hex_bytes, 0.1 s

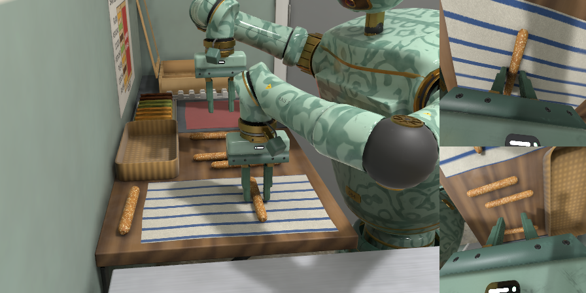R -3 322 997, 1 100 -1, -100 0 -7, 35. L 63 428 777, 0 100 1, -100 0 -7, 27. Base. Camera 448, -1 39 92, 100 2 0

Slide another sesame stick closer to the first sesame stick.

800800800800800800AED80887E776800800800C04800800800
